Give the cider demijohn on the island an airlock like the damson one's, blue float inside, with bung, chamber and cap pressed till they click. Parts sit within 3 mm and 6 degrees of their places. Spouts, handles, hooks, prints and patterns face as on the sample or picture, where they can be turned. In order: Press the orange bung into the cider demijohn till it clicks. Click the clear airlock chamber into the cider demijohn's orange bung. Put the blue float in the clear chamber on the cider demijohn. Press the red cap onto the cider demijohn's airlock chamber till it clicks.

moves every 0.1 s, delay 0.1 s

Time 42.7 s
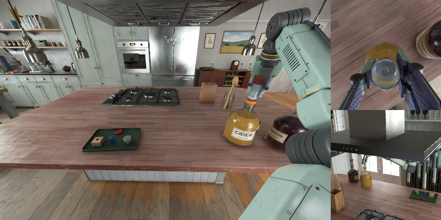C528 R602539371521593531583500444032e573538282 E521528

R499502500
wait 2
R501505501
R502508502
R503512503
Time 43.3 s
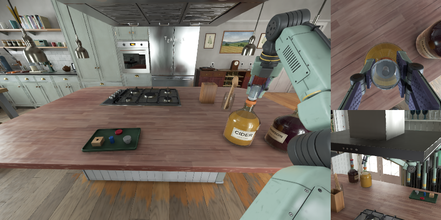C528 R602539371521592532583500444032e574539282 E521528

R503516504
R504519504
R504521505
R503517504
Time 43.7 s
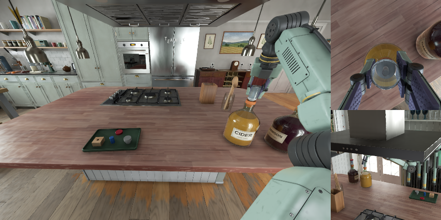C528 R602540371522592533583500444032e575540282 E521528

R502513503
R502512503
hold
hold
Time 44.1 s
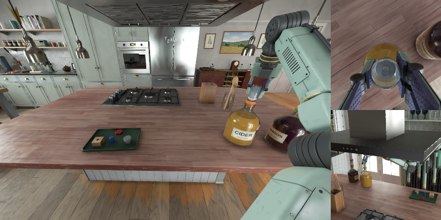C528 R602540371522592532583500444032e575540282 E521528

R501507501
R500503501498500501517
R499501500
R499499500
hold
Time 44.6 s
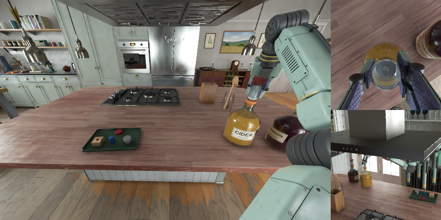C528 R601540371521593531583500444037e574539282 E521528

hold
R500500500
R499499499
R496499494500499500500
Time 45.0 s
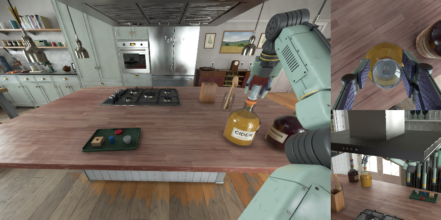C528 R601539371521593531583500444049e573539283 E521528

R492499488501498500489
R486502481501497500500e515505476
R478506476501495500500e519508470
R468510472501494500500e520512468
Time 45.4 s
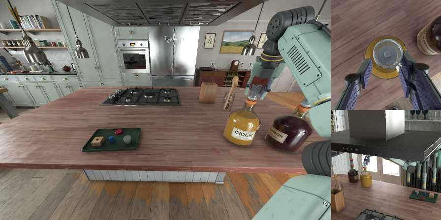C528 R597539365521592533585500447039e577540277 E521528

R458513471501493501500e519515471
R453516473500492501500e516517476
R451516477500491501500e510508477
R449517482500491501500e505501478
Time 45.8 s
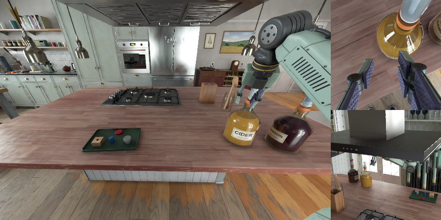C528 R580545354517592536590500456038e585546265 E521528

R448517485501492501500e503501486
R446517488501492501500e503505496
R446517492500492501500e502505504
R445517494500492501500e500503510
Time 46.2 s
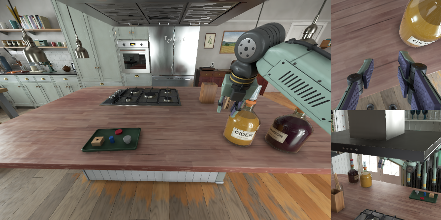C528 R558552348513591540594501466038e587547258 E521528

R445516496501492501500e498502513
R445516498501491501500e496500516
R445516500501491500500e494497519
R445516501501492500500e492495522
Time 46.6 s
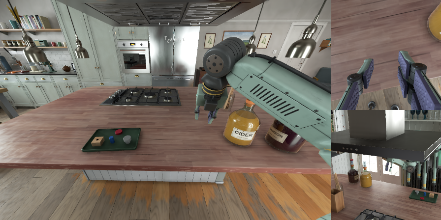C528 R536559346508590542597501478038e586548263 E521528

R444515501501492501500e490500530
R445515502501492501500e488501534
R446515504501492501500e485497533
R446514505502492500500e482493531
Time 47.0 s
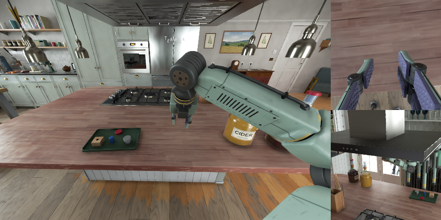C528 R513565347504589545599502489038e582547274 E521528

R446514505502492500500e479492531
R445514506501491500500e476497537
R445514507501491501500e473501540
R446514508502492501500e471511545
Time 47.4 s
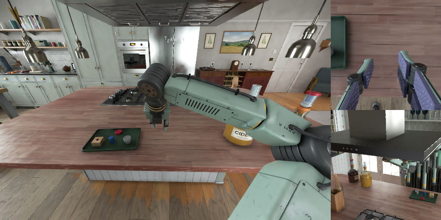C528 R490571349499589546600501501038e573543288 E521528

R447514507502492500500e468510542
R447514508502492500500e465506537
R445514508502492500500e462511539
R447513509502492501500e461514536
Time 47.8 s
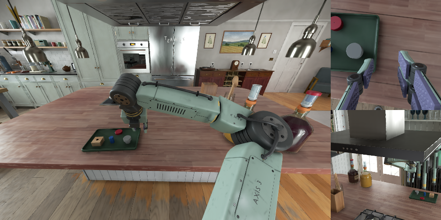C528 R467577352494588548599500512038e559546306 E521528

R447514509501492501500e460508529
R447513510502492500500e461501522
R448512509502492500500e461501519
R454512509502493500500e465502515
